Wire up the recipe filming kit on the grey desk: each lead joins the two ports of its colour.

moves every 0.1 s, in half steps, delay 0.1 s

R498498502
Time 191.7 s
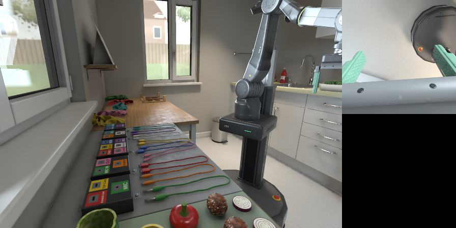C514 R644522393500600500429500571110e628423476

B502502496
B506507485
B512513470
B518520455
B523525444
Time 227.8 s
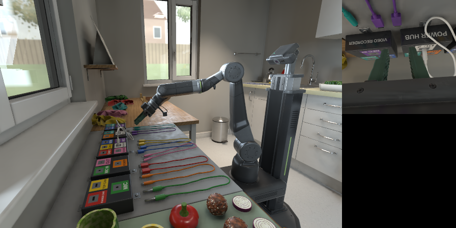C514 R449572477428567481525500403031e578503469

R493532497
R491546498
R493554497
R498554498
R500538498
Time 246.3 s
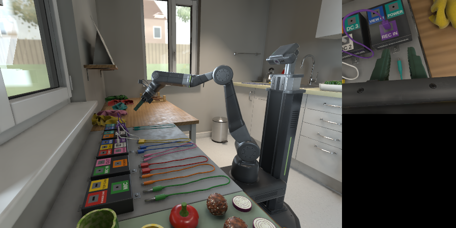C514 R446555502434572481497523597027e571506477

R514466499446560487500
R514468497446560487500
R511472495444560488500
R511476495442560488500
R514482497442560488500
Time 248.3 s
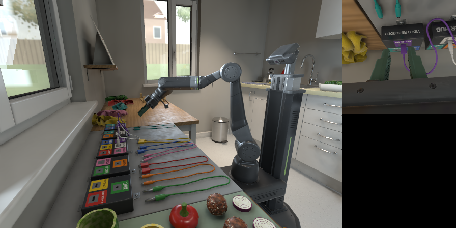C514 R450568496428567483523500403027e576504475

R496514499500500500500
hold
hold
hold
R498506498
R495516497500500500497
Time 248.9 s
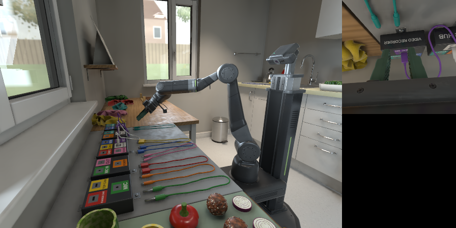C514 R448571496428567483523500403027e574504475

R493534497
R491546498
R491554498
R495552497
R500538498
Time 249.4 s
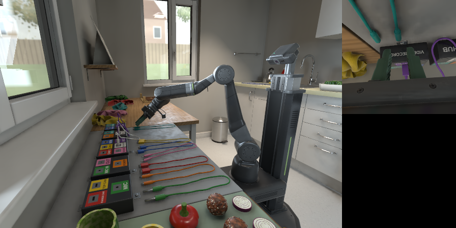C514 R446582496428567483523500403024e569506476

R502522500
R502508500
R502502500500500502476
hold
hold
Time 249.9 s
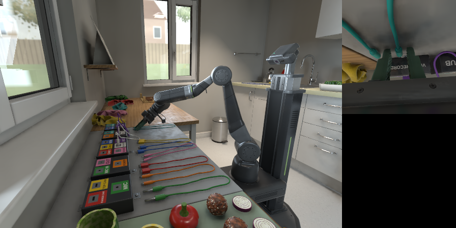C514 R446587496427566483523500403024e568507476

hold
hold
R502500498
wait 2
R506488499
R511472502
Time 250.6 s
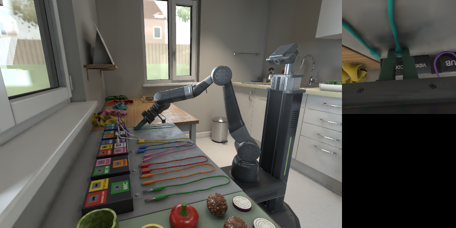C514 R446587496427567483523500403010e568507476

R522448506506494501500
R532432505513488503500
R540424504528474506500
R541424501542460507500
R534430495551452509500
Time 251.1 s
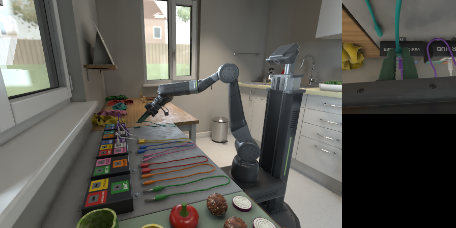C514 R452573497428567483533512406010e577504475

R528438488553448509500
R524446480555446510500
R521450473555444510500
R517456464555444510500
R513462456555444510500
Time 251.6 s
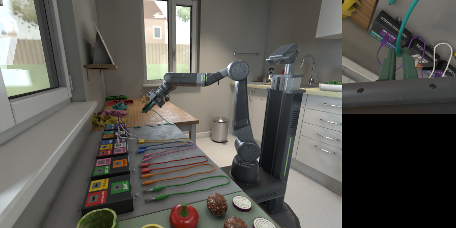C514 R460556492430569482568558455010e589501471

R506466452555444510500
R496470452554444511500
R481474451552444511500
R469480452552444511500
R455482453552444511500
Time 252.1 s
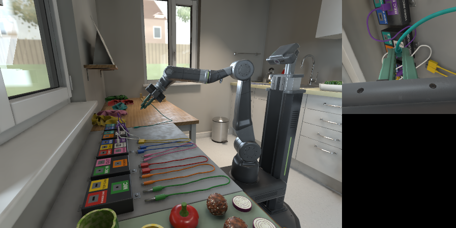C514 R458548479432571482566570527009e588501469

R444486457550446512500
R432492460547448510500
R426496463545450511500
R423502466543450511500
R423506468543450511500
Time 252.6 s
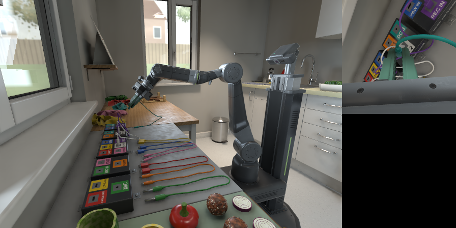C514 R441546468434573482532549581009e569506467

R426516469544448513500
R429526473544448513500
R435542475543450511500
R444556477541454509500
R460566484528466508500
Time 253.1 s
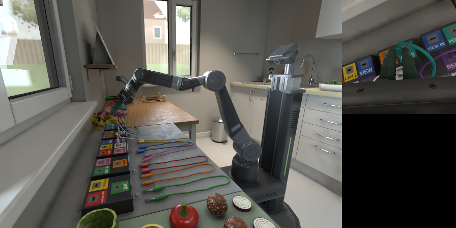C514 R421554460436575481485512598009e550516463

R476570491518480506500
R489554496509490504500
R498536498
R502516500
hold
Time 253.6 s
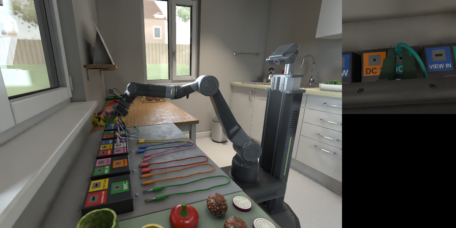C514 R416569459436575481471500596009e546518463

hold
hold
R502500502
R502504502
R502508500
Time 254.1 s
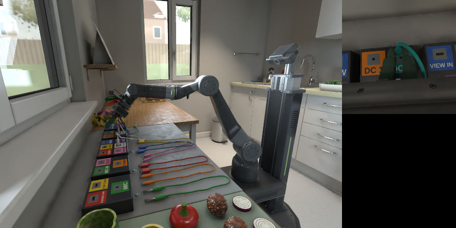C514 R416569459436575481471500596009e546518463

R502508500
R502508502
R502508502
R502508500
R502510500
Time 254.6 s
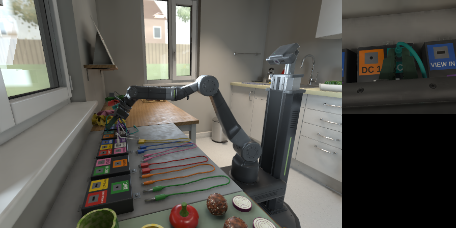C514 R416572459436575481471500596009e546518463

R502510500
R502510500
R502512500
R502514500
R502518500
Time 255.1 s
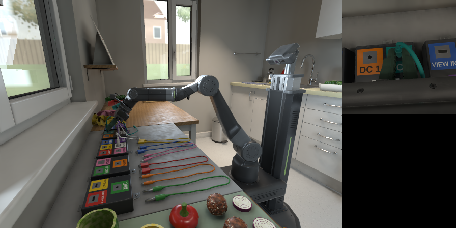C514 R416574459435574481471500596009e546518463

R502520500
R502522500
R502524500
R502520500
R502520500
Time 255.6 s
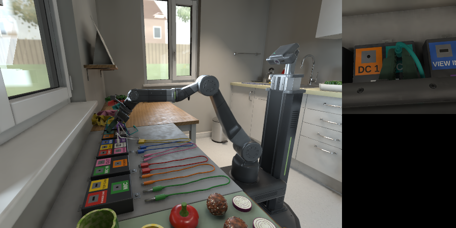C514 R416575459435573481471500596009e546518463

R502522500
hold
hold
R502510500499500496500
R502500500500500500512
R502498500
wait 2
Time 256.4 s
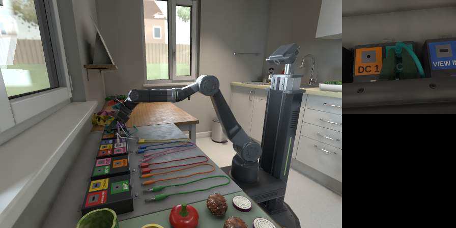C514 R416575459434573481471500596009e547518463

hold
hold
R504496499
R511488502
R522476506
R539454512
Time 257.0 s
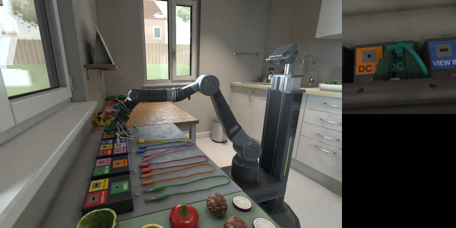C514 R418574459434573481471500596021e549516463

R559434518
R584418527502500502500
R599416532507496503500
R600426536526488505500
R592446537545480509500
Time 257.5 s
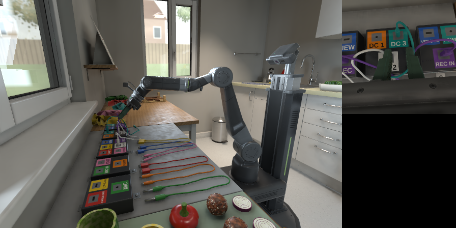C514 R437555466433572482469495595021e572505466

R581462535557476510500
R572470538565474506500
R560478540570472501500
R551484546573470496500
R537494549574470490500
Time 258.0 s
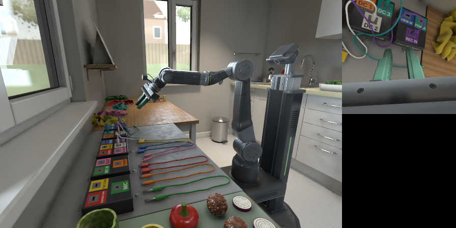C514 R457546477430571507450445567021e591500467

R522502555574472484503
R507512560573472476500
R497518562567472471504
R487526562564474466500
R480528560563474462500
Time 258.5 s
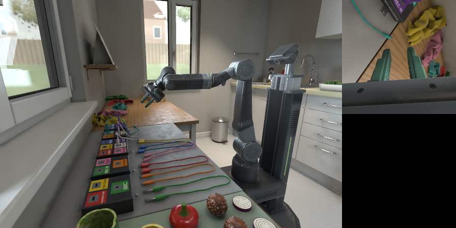C514 R460548493438570536426432505025e586501466

R475532555560474456500
R472534549555474453503
R462542541548476449500
R454548533542478448500
R451556519532484460500
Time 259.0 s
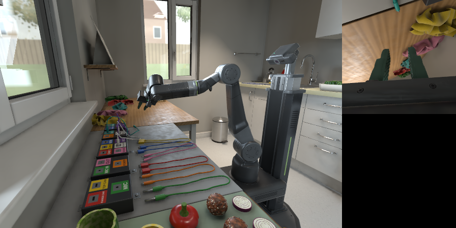C514 R453557505455568557411473463028e569506466

R453558508519490475500
R465546499510494488500
R479528496
R491512496
hold
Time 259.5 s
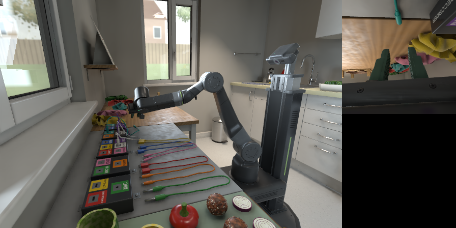C514 R442570507465567566412500452028e552514464

hold
hold
R500506502
R499516506500500500495
R498532511500496500500
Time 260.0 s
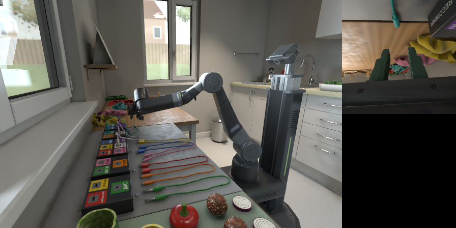C514 R441573508464567565412500452028e551515465

R497544513500494500500
R498552511500494500500
R499554506
R500540502
R500524500
